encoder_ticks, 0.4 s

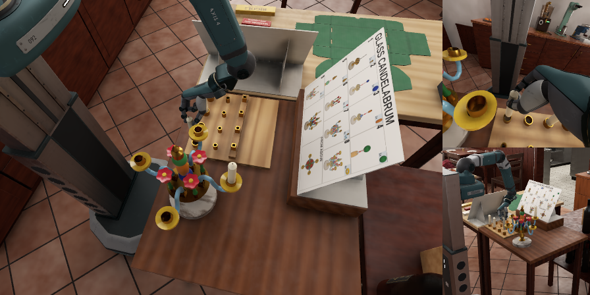R joints -17 82 77 67 -136, 400 69 155, -14 -48 -87, -96 28 0, 5, tips 15 34 124, 16 63 125, 7 44 65. Torso joints 931. Base. Camera 624 -380 799, -15 50 -86, 98 21 -5
1853,2978,2926,2811,497,5,15,34,124,16,63,125,7,44,65,931,0,0,2048

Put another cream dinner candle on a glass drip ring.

1852,2976,2926,2815,498,0,16,43,121,17,54,123,7,45,63,931,0,0,2048
